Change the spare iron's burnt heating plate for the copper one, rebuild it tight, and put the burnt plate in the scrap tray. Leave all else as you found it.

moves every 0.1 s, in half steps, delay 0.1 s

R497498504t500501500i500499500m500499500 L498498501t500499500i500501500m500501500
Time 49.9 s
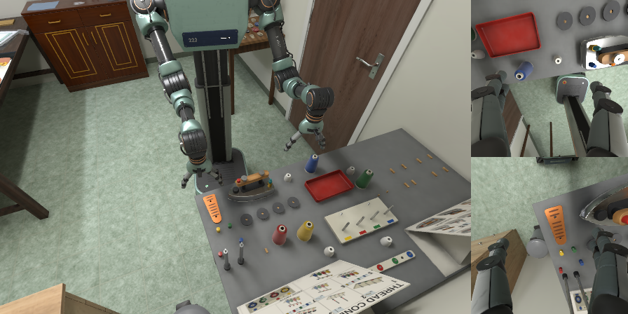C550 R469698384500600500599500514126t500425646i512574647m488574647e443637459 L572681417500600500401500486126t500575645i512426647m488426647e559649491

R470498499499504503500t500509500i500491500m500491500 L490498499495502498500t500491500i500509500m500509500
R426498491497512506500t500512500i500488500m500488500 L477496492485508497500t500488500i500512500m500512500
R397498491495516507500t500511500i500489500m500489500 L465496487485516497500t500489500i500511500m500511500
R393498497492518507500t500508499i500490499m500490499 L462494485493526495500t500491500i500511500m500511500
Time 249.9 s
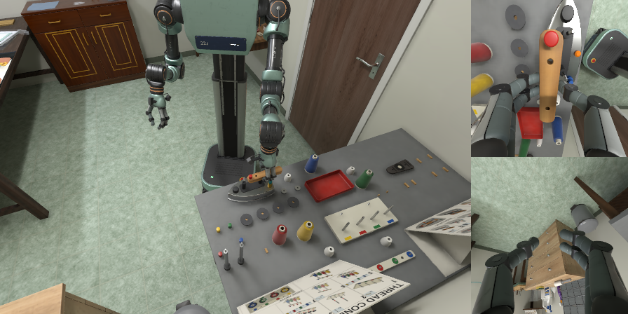C550 R408692463485591462588495453032t500475645i512524647m488524647e418674557 L531698395501600500465500594021t500519644i512480646m488480646e540654473

L501498502498500501500
hold
hold
hold
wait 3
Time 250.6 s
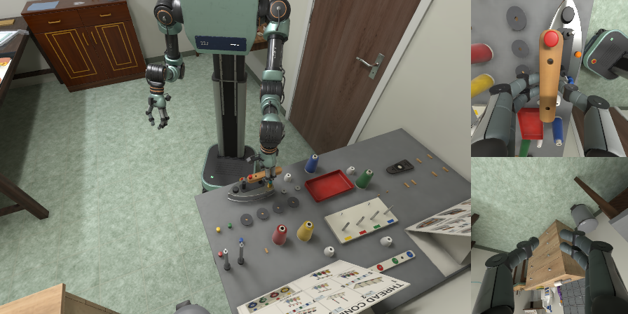C550 R408692463485591462588495453032t500475645i512524647m488524647e418674557 L531698395500600500465500594021t500519644i512480646m488480646e540654473

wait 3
L502498503
Lt500472487
L501498502
hold
L499496503
L490496506
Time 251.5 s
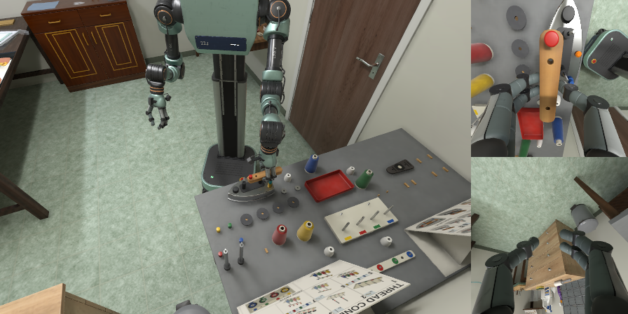C550 R408692463485591462588495453032t500475645i512524647m488524647e418674557 L531698395500600500465500594021t500519645i512480646m488480646e540654473

L478498510
L463498516
L454498521
L458504519
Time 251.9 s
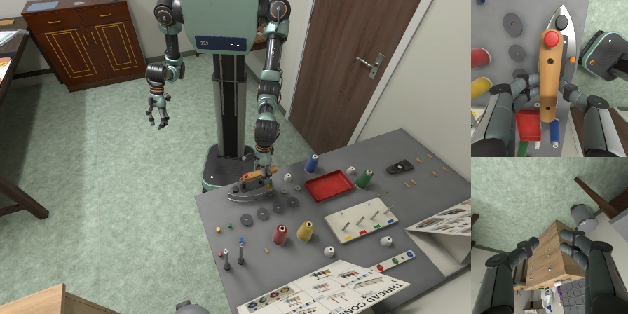C550 R408692463485591462588495453032t500475645i512524647m488524647e418674557 L526698397500600500465500594021t500519645i512480646m488480646e537655474

L469510515
L484512509
L496512505
L499508503
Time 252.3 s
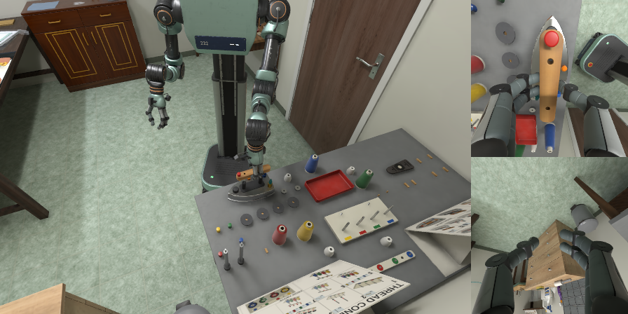C550 R408692463485591462588495453032t500475645i512524647m488524647e418674556 L520700399500600500465500594021t500519645i512480646m488480646e532656477

hold
hold
L501498502
L501502502
L501506502
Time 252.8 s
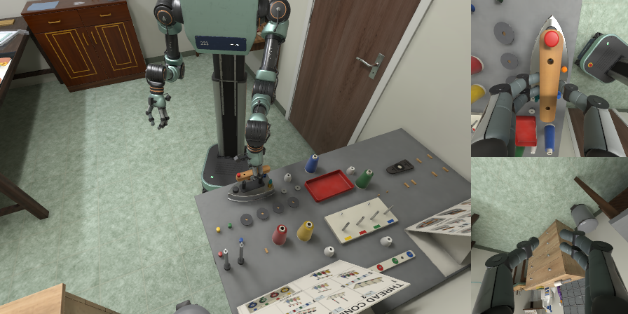C550 R408692463485591462588495453032t500475645i512524647m488524647e418674556 L520701399500600500465500594021t500519645i512480646m488480646e532657477

L502508503
L502508503
hold
hold
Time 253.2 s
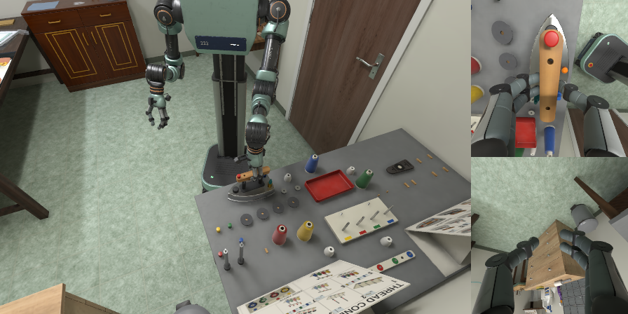C550 R408692463485591462588495453032t500475645i512524647m488524647e418674557 L520703400500600500465500594021t500519645i512480646m488480646e532657478

L501498502
hold
L501500502
L501510502
L501522502
L501528502
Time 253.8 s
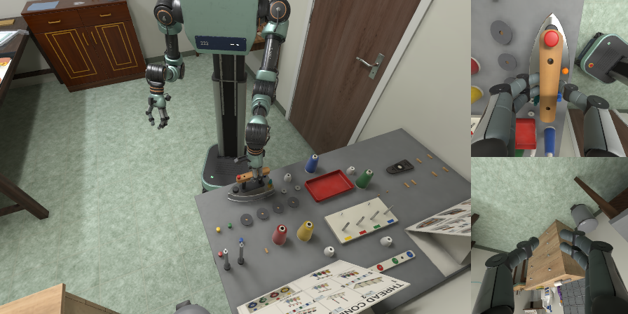C550 R408692463485591462588495453032t500475645i512524647m488524647e418674557 L520705400500600500465500594021t500519645i512480646m488480646e533657478

L501526502
L501520502
L501514502
L501506502
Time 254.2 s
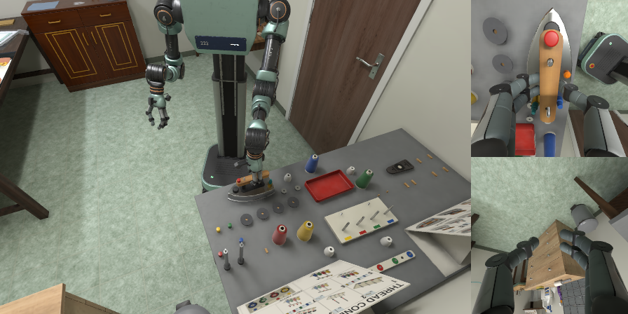C550 R408692463485591462588495453032t500475645i512524647m488524647e418674556 L520711399500600500465500594021t500519645i512480646m488480646e533658478

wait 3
Lt500485495i500513496m500513496
Lt500499500i500501500m500500501
L501502502t500501500i500499500m500499500
L501498502t500502500i500497500m500497500
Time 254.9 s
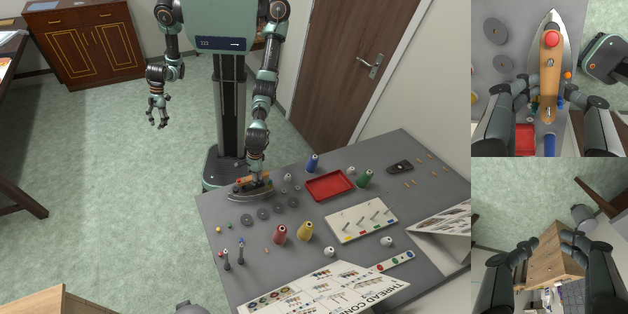C550 R408692463485591462588495453032t500475645i512524647m488524647e418674556 L520711399500600499465501594024t500521645i512480646m488480647e533658478

L501486502t500503500i500496500m500496500
L501468502t500508500i500492500m500492500
L500446504t500510500i500492500m500492500
L505436504t500507500
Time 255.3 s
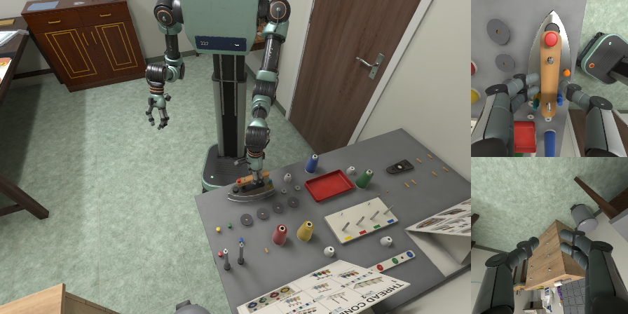C550 R408692463485591462588495453032t500475645i512524647m488524647e418674556 L520706399500600500465500594035t500526645i512474646m488474647e533657478

L521448504500498500500
L543468504
L571488504502494499500
L591500507500492500500
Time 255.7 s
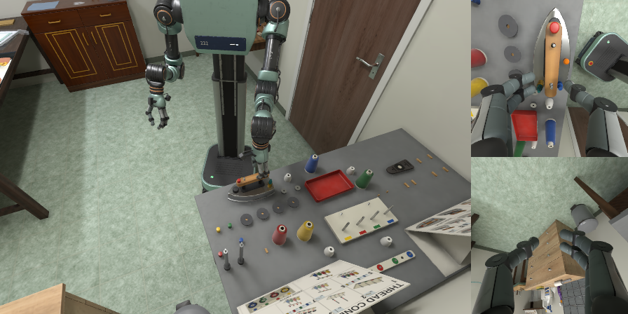C550 R408692463485591462588495453032t500475645i512524647m488524647e418674557 L526697400500600499464501593044t500531645i512470646m488470647e535657477

L602506507501492502500
L602510507501492502500
L593530508500492500500
L584552506500492500500
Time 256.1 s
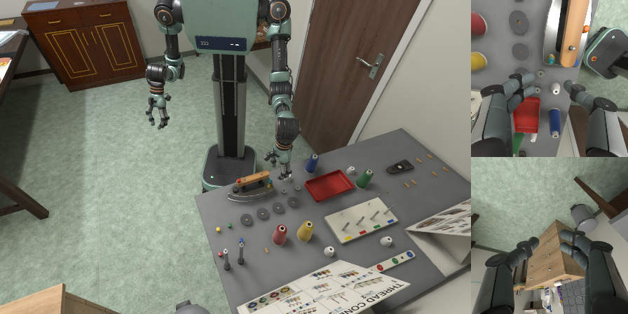C550 R409691463485591462588495453032t500475645i512524647m488524647e418674557 L550701401500600500458500591044t500531645i512469646m488470647e555659479

L578566505500494500500
L574570505499494498500
L565566505499494498500
L558562506500494500500
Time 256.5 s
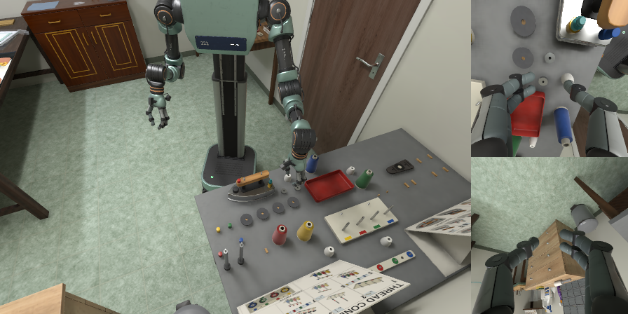C550 R408692463485591462588495453032t500475645i512524647m488524647e418674556 L564714401500600500454500589044t500531645i512469646m488470647e562659481

L544546505
L530528504
L514512501497498499500
L504502503
